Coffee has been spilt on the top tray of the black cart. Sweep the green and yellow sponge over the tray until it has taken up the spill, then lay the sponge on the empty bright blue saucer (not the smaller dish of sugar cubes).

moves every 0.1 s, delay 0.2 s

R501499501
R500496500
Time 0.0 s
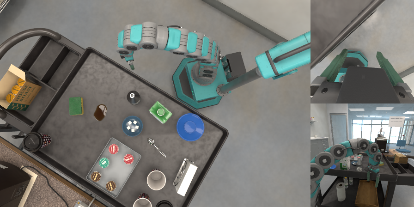C583 R467766339500600500476500597080e527693336

R500490500e499491500
R501482500e500482500
R501476501e500478500
R501474501e499478501
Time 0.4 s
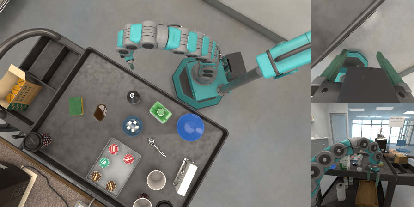C583 R467763339500600500476500597080e527692336

R501477501e499479501
R501481500e499480500
R500487500e499482499
Re500491499
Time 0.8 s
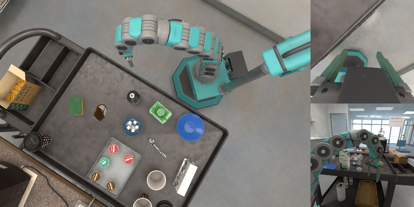C583 R467752339500600500476500597080e527682336

R501498501
hold
hold
hold
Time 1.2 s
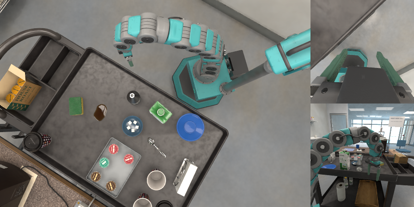C583 R467750339500600500476500597080e527677336

R499496500499496501500
R498494499498492502500
R496492498497489503500
R495490497497486504500
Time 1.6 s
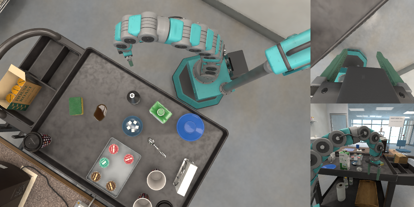C583 R467749339499600499472501596080e527677337

R493489496497484506500
R492488495497483507500
R491487494497483507500
R490487492497483507500
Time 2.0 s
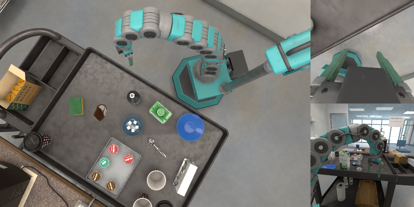C583 R464745337493600494452502588080e529676339

R488488491498483508500
R487488490499483508500
R487489489499484508500
R486490489499484509500
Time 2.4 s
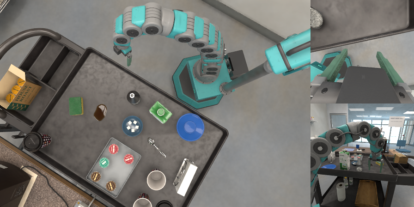C583 R459740333485598488431498572080e530674342

R484489487499484509500
R482489485500484510500
R478489483500484511500
R476487481500485512500
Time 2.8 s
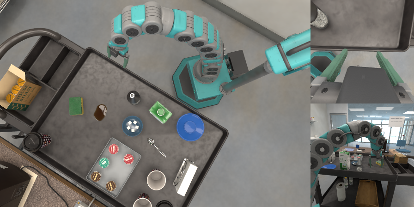C583 R452735327477596482416489553080e529674343

R471488477500486513500
R466489473500487514500
R461491469501489514500
R458494467501490513500
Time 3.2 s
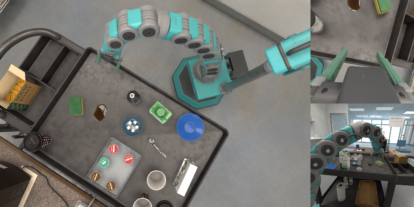C583 R442731319467591477410476535080e525676341

R456497465500491513500
R456498466500493512500
R457500466501493511500
R457501467500494511500
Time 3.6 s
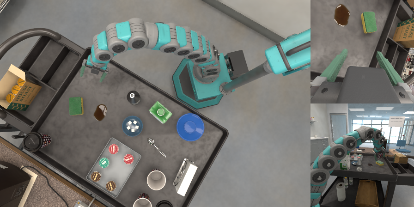C583 R421729303454584471411457518080e514681334

R460503468500495510500
R464503472500496509500
R470504477500497507500
R477503482500497506500
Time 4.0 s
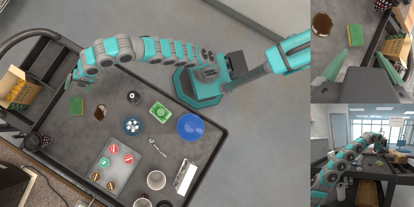C583 R404730289446578468416446510080e500692326

R487501490
R496499498499500502500
R501499501
hold
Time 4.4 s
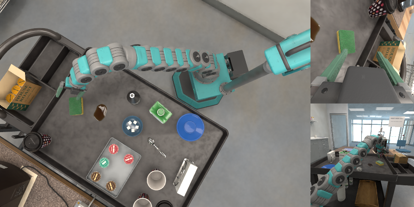C583 R395731282442575467420441506080e490701321

hold
hold
R500498502
R500497503
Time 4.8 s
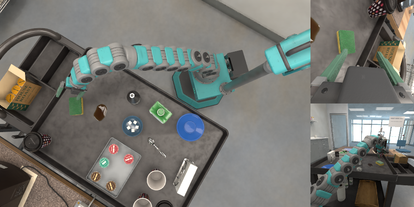C583 R395732282442574467420441507080e491700321

hold
hold
hold
R494506495500499501500
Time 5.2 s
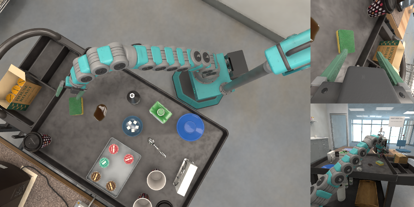C583 R395731282442574467420441507080e491700321

R487513490500499503500
R482521487500499504500
R482522487500498504500
R485524488501498503500
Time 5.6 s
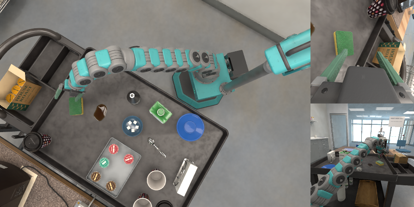C583 R391735279441573466421439506080e489703320

R489522490500499503500
R495518494
R499513498500500501500
R507507504500500499500
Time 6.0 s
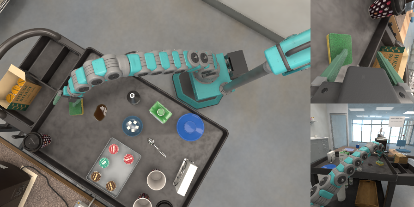C583 R385745275439571465423436504080e485709317

R514503511500499498500
R520501517501499497500
R525502521501499495500
R528501523501499494500
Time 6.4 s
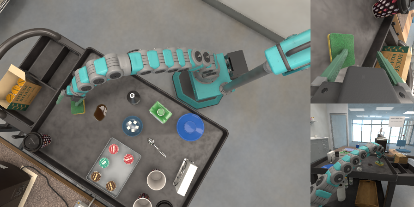C583 R387749276439571465423436503080e488706318

R529502525501499493500
R530501526501499494500
R530503526501499494500
R530501525501499493500
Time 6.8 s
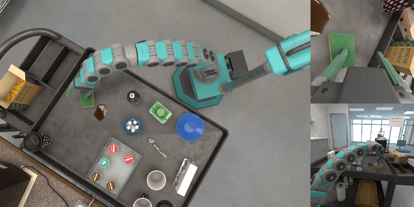C583 R400750287446576464418443502080e497697325

R530502525501499493500
R529501525501499494500
R528501523501498494500
R522501519501499495500
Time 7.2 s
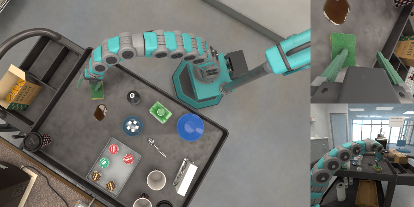C583 R413751297452580464414449501080e506691332

R516500514501499496500
R512495508501499495500
R510491503501499494500
R512491501501499493500
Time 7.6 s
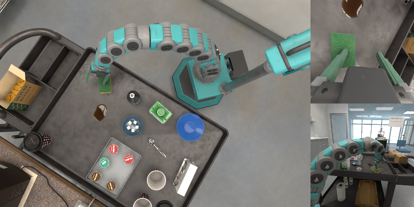C583 R422751305458583464411455499080e512687338

R516494501501498491500
R518498500501498490500
R517501500500498489500
R515503500500498490500
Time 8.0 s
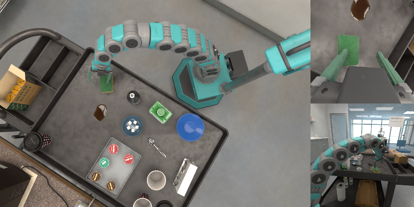C583 R428748305469588465406466497080e510686338

R511505501500498493500
R507502500500499496500
hold
R500499500
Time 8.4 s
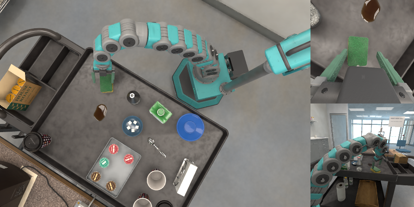C583 R433750305481592465403477494080e507687339

hold
hold
hold
hold
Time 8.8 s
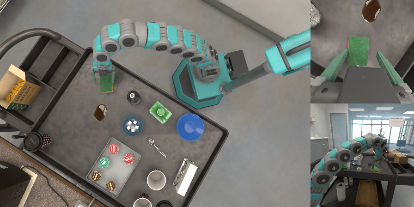C583 R433750305481592465403478494080e507688338

R501500500
hold
hold
hold
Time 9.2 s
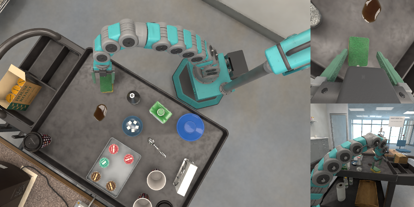C583 R434750305481592465403478494080e507688338

R502500501500500497500
R503502501500499493500
R503506500500499492500
R503509500500499493500
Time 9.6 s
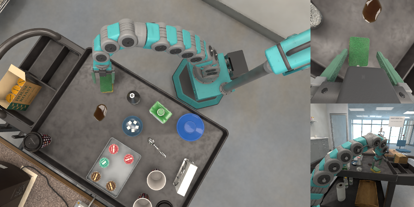C583 R434750305484592465402481494080e506688338

R503513499500499495500
R502517499500500497500
R502518499500500498500
R501514500
